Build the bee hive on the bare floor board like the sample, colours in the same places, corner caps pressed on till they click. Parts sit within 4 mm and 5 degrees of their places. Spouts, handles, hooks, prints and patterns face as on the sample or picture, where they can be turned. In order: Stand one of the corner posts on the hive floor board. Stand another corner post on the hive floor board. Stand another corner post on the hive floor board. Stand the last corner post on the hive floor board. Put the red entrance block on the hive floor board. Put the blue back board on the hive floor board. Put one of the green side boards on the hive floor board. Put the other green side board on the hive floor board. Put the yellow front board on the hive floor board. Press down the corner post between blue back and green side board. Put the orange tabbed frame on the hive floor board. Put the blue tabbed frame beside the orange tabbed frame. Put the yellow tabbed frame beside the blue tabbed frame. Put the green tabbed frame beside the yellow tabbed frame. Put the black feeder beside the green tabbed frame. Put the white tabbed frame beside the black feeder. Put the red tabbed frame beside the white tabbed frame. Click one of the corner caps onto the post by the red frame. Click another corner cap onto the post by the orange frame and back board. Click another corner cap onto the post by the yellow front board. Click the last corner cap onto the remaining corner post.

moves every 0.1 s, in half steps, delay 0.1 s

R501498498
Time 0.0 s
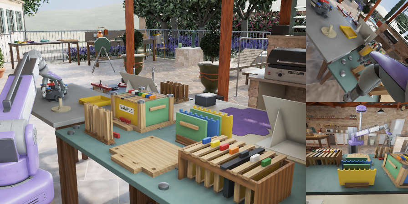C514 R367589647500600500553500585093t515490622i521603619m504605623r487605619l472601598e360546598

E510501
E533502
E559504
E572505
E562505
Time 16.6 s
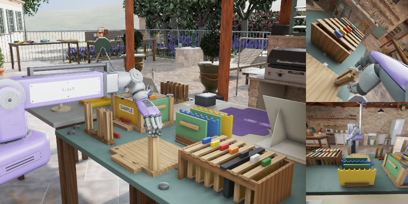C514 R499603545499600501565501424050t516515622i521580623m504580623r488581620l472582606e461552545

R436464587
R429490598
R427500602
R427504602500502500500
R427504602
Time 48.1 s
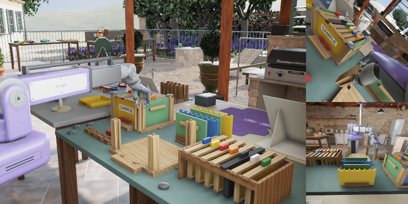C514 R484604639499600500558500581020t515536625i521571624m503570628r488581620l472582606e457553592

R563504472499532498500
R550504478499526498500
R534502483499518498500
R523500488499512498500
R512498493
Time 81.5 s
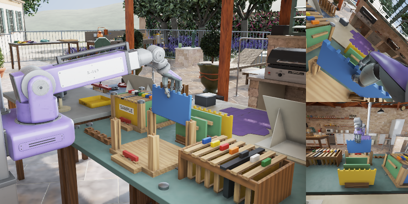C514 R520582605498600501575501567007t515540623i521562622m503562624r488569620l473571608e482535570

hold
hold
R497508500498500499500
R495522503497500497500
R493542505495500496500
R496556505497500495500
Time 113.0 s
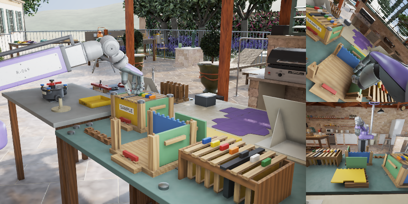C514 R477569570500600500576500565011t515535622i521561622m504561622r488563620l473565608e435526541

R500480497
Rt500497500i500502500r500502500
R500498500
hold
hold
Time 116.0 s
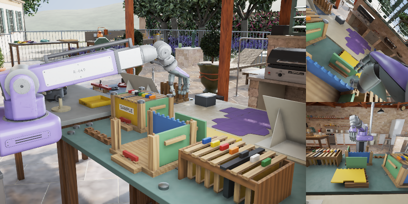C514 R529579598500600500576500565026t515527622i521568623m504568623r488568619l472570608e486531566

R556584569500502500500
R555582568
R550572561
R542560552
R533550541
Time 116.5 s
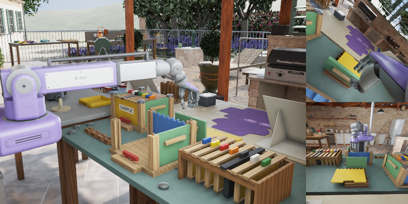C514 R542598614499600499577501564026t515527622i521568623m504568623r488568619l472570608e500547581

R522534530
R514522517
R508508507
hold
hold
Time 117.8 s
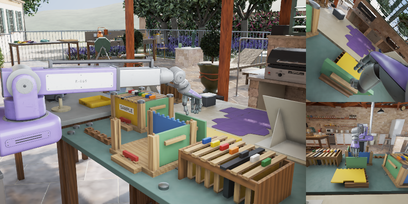C514 R546607619502600502577497564026t515527622i521568623m504568623r488568619l472570608e504556586

R492542493
R497538497
R500528500
R500520500
R498508499
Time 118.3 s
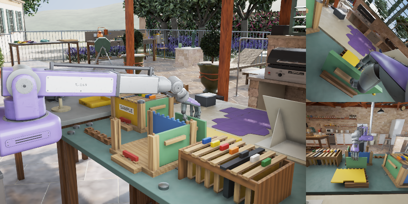C514 R546617618505600504576494565026t515527622i521568623m504568623r488568619l472570608e502565584

R498502499
hold
hold
Rt501516499i501495500m500494501
Ri501492499
Rt501514499i500491499m500493500
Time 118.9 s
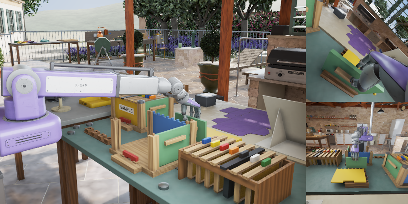C514 R546617618505600504576494565017t515534622i521566623m504565624r488568619l472570608e502566584

Rt500507499i499489498m500491498
Rt501510497i499488497m501490497
Rt501514494
Rt501516494
Rt501518493
Rt501521492
Rt501522491
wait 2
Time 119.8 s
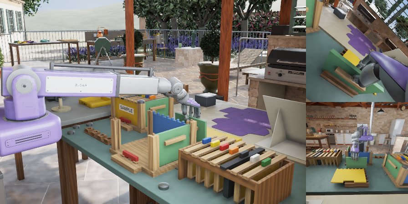C514 R545617618505600504576494565007t515540623i521561623m504561624r488568619l472570608e502566584

R501486498
R500470497
R498440499
R498414499500502500500
R498390499500506500500
R498378499500514500500
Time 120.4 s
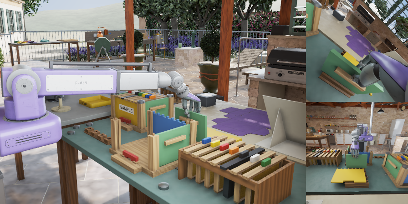C514 R546608618504600504576494565007t515540623i521561623m504562624r488568619l472570608e502558584

R498378499500524500500
R498384499500534500500
R494396500500540500500
R487410500499542502500
R471432497499542502500
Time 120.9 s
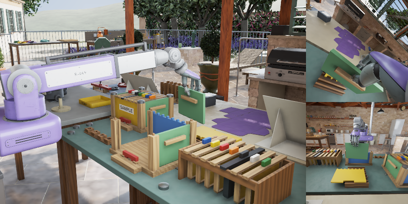C514 R545580618505600503588494547007t515540623i521561623m504562625r488568619l472570608e498535588

R456448496499542502500
R434468497499542502500
R420480498499544502500
R412490495500544503500
R407494494500542503500
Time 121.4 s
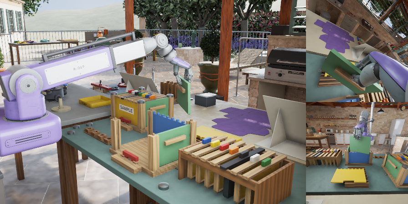C514 R534569618504600500599496513007t515540623i521561623m504562625r488568619l472570608e484525596

R407494494500542503500
R406496496499542502500
R407496494499542502500
R405496495500542503500
R407496494500542503500
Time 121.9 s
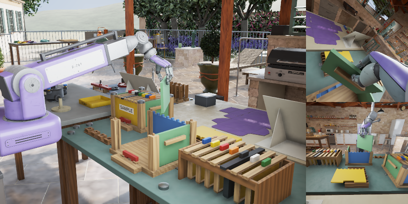C514 R512568617504600500597497477007t515540623i521561623m504562625r488568619l472570608e464524603

R407496494499542504500
R407496494499542504500
R409496496500542506500
R417500495502540504500
R426504494500536503500
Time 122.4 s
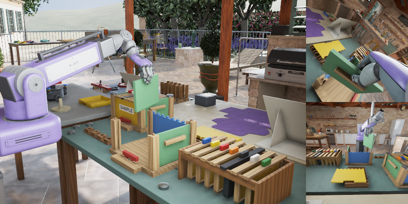C514 R490567616502600500583498444007t515540623i521561623m504562625r488568619l472570608e448523609

R443510496500530503500
R460514497499524504500
R479516497499518504500
R491514498500512503500
R497508497
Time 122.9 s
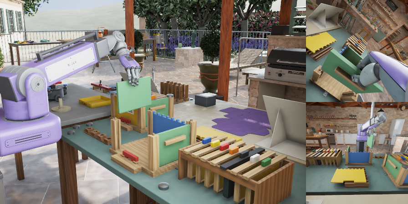C514 R477569615501600500567499426007t515540623i521561623m504562625r488568619l472570608e442525613

hold
hold
hold
hold
hold
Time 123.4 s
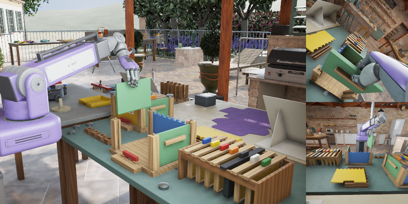C514 R476571615500600500565500424007t515540623i521561623m504562625r488568619l472570608e442526613

hold
hold
R501498496
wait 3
R498506496501500498500
R498512493503502497500
R497516492504502498500
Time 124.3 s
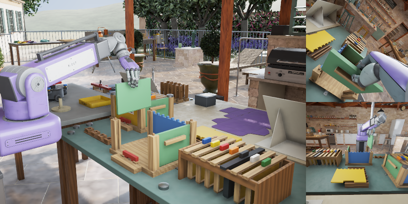C514 R477571615500600500565500424007t515540623i521561623m504562625r488568619l472570608e442526613

R497514495
hold
hold
hold
hold
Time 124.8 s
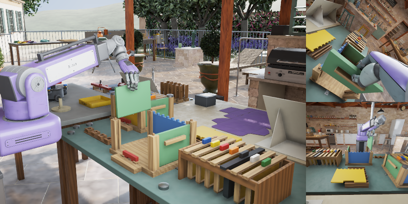C514 R476574615501600502564501424007t515540623i521561623m504562625r488568619l472570608e441529612

hold
R501500498
R501502498
R501504498
R501506498
R501508498
R500510497
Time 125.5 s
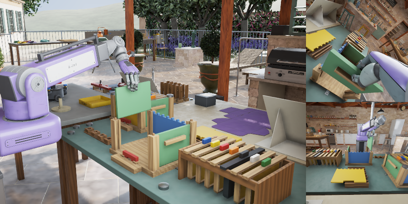C514 R476575615501600502564501423007t515540623i521561623m504562625r488568619l472570608e441530612

R498508496
R497504495
R498504496
R498506496
R500510497
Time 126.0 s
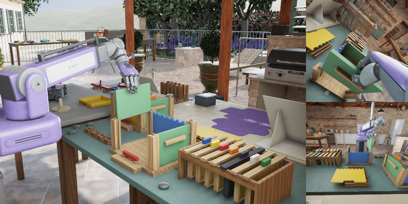C514 R476578614501600502564501423007t515540623i521561623m504562625r488568619l472570608e441531612

R500510497
hold
hold
hold
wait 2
R503510500499500502500
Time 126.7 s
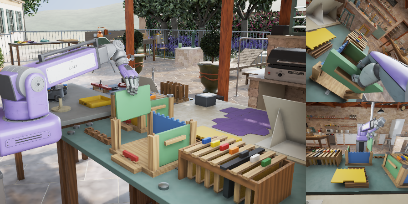C514 R476580614501600502564501424007t515540623i521561623m504562625r488568619l472570608e441533611

R506524502497500503500
R507542504496500505500
R506556502496500505500
R504570501
R501574498
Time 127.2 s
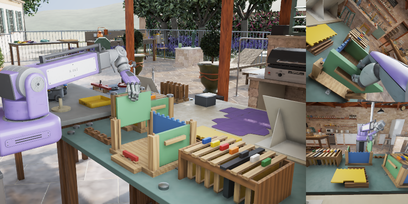C514 R477589615498600499564500423007t515540623i521561623m504562625r488568619l472570608e443539613

R498576499
R498572499
R501562498
R501550498
R500538497
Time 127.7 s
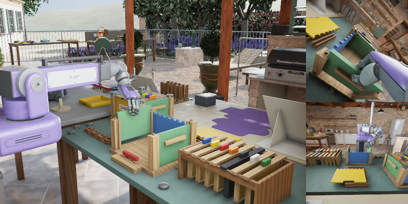C514 R477607616498600499564500424007t515540623i521561623m504562625r488568619l472570608e443554614

R500528497
R500522497
R500518497
R500510497
hold
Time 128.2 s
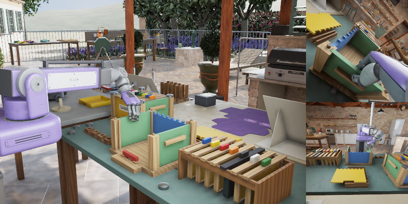C514 R477614615498600499564500424007t515540623i521561623m504562625r488568619l472570608e443561614

hold
Rt500490501i500505500m500506500r500501500l500501500
Rt502484501i500505501
Rt504483501i499505501
Rt502484499i500505500m500504499
Rt499495499i500505500m500502499
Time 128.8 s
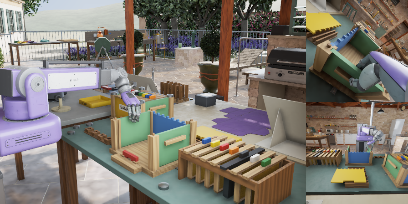C514 R477614615498600499564501424027t518525624i521567623m504567624r488569619l472571608e443561614

Rt497501499i500505500m500501499
Rt498505499i500505500
Ri500502500
Ri500497500
Rt500502500
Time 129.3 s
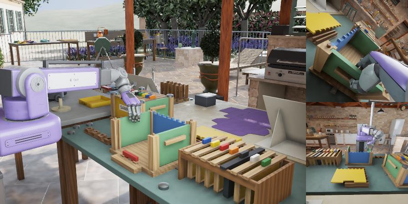C514 R477614615498600499564501424031t515525622i521573624m504569623r488569619l472571608e443561614

Ri500498499
Ri500502500
Ri500501500
R501494498i500499500
R501486498
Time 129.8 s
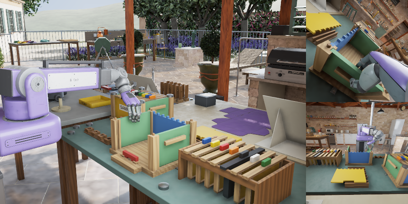C514 R477614615498600499564501424029t516526622i521571624m504569623r488569619l472571608e443561614

R500472497
R500456497
R500446497
R501446498
R501456498
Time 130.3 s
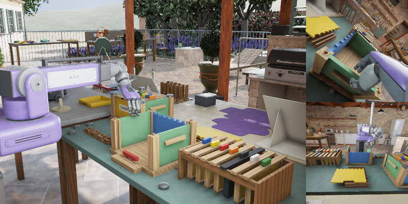C514 R477605615498600499564501424028t516526622i521569623m504569623r488569619l472571608e443555614

R500470497
R500482497
hold
hold
hold
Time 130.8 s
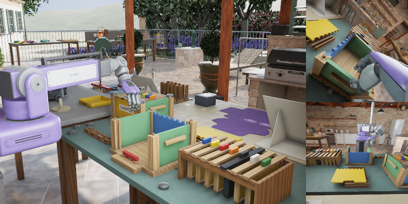C514 R477600615498600499564501424028t516526622i521569623m504569623r488569619l472571608e443549614

B501497500
B503489500
B506477500
B510464500
B513454500
B516446500
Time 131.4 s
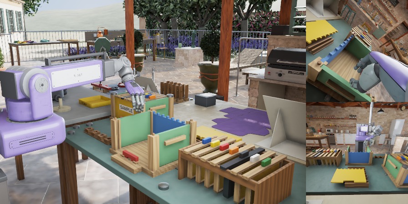C514 R484600610498600499564500423028t516526622i521569623m504569623r488569619l472571608e450550608

B518440500
B519436500
B518436500
B517438500
R497498500 B516442500
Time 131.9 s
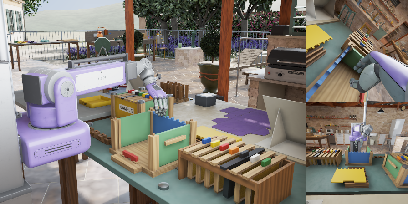C514 R511600593498600499564501423028t516526622i521569623m504569623r488569619l472571608e477550591

B514451500
B512459500
B508471500
B505483500
hold
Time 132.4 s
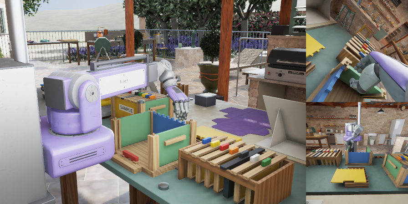C514 R532600579498600499564501424028t516526622i521569623m504569623r488569619l472571608e498549577

hold
hold
hold
hold
Rt499498501i500502500
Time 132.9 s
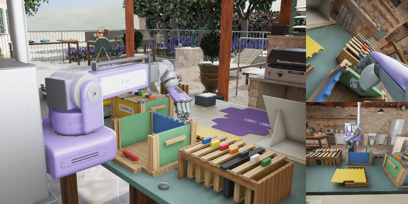C514 R533600578498600499564501424028t516526622i521569623m504569623r488569619l472571608e499550577

Rt499486503i500518499m500510500r500503500
Rt496463500i500541491m499531497r499520500l498510499
Rt498449490i500552480m500548489r499542493l497529492
Rt499453483i500542478m500548483r500550486l493543479
Rt500470482i500523483r501541481l495538475
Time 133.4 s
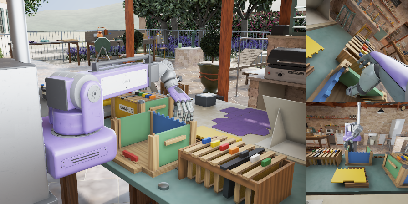C514 R533600578498600499564501424093t513493623i521607616m504598621r487589619l471583606e499550577

Rt502486489i500509492m500517489r501523486l499525477
Rt502494494i500503497m500508494r500511491l502511487
Rm500504496l502505493
hold
R500494497500498500500r500501500
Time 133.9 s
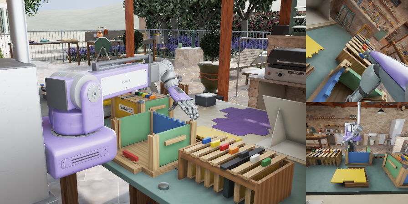C514 R533600578498600499564501424093t515463605i521630599m504632603r487632599l468623578e499550577

R501488498500494500500
R503478500499486502500
R505468504499476502500
R512468510497468503500
R520480520497462503500
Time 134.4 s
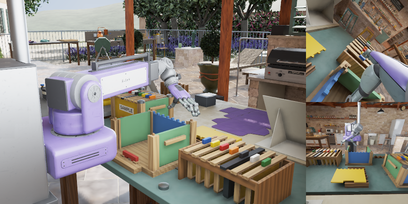C514 R533596579498600498571500429093t515463605i521630599m504632603r487633599l468624577e498547576

R532498530497458503500
R538516538496456502500
R543532545496456502500
R546540548497456500500
R548544549497458500500
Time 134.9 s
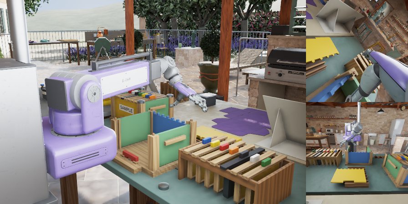C514 R541597587496600493591501458093t515463605i521630599m504632603r487633599l468624577e502547577

R546542550497458500500
R548544552497456500500
R548542552497456500500
R548544549497456500500
R548542549498456499500
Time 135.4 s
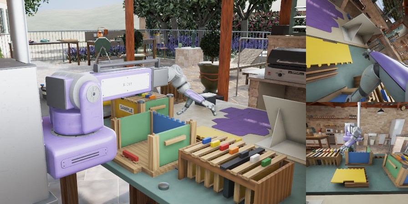C514 R552608599498599489600501493093t515463605i521630599m504632603r487633599l468624577e510556583

R546544548497456497500
R546544550497456497500
R546544550497456497500
R546544550498456499500
R546542548498458499500
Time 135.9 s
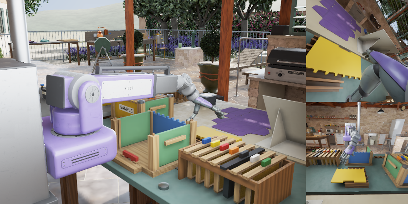C514 R564618611504599485596501529093t515463605i521630599m504632603r487633599l468624576e521565587

R542540544498460499500
R537536540497464497500
R532528533500470497500
R525522524500476497500
R517514514501484498500
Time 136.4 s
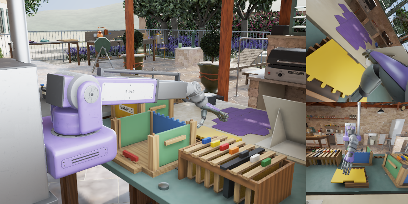C514 R574627622510598484582501558093t515463605i521630599m504632603r487633599l468624576e532573592

R508508509500490500500
hold
hold
hold
hold
hold
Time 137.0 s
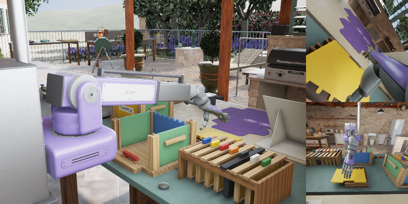C514 R576630625512598485577501564093t515463605i521630599m504632603r487633599l468624576e535575593

hold
hold
hold
R501496498
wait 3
R498512499
R498526499
R498542499
R500548497501500498500
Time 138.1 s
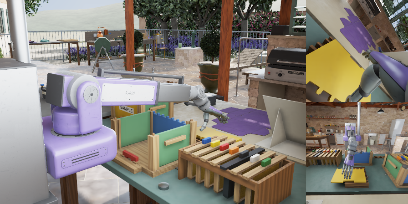C514 R576632625512598485577501564093t515463605i521630599m504632603r487633599l468624576e535577593

R500542497
R500528497
R500514497
hold
hold
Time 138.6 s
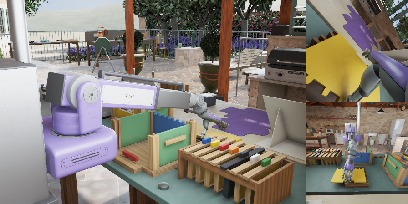C514 R576641625512598485577500564093t515463605i521630599m504632603r487633599l468624576e535585593

hold
Rt490507506i502498503m500498503
Rt490509508
Rt491509507i502498503m500498503
Rt494510506i501498503m500497503
Rt494510506i500497503m500496504
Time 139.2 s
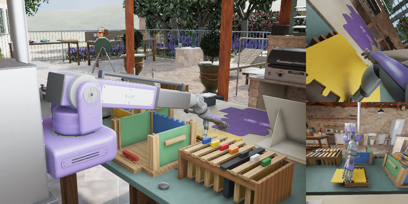C514 R576641625512598485577500564093t505471613i523628602m504630606r487633599l468624576e535585593

Rt494510505m500496504
Rt494511504i500497503m500495504
Rt494512503i500497503m500494504
Rt493511502m500494504
Rt495508501i500497502m500493503
